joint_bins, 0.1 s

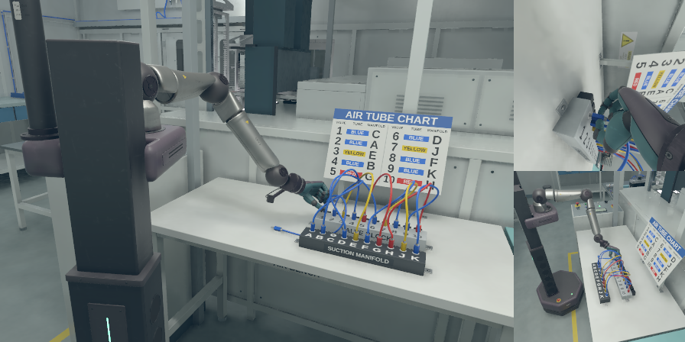R joints 21 94 -38 78 23 -33 -25, 420 -524 58, -24 -74 -63, 94 -34 4, 1, tips 15 35 106, 18 58 109, 7 45 63, -10 43 55, -22 42 51. Torso joints 880. Base. Camera -785 -372 554, 95 8 -29, 9 -100 2

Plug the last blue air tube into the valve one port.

126 132 127 126 136 124 125 0 128 128 128 128 128 128 128 128 128 128 128 128 128 128 128 128 128 128 128
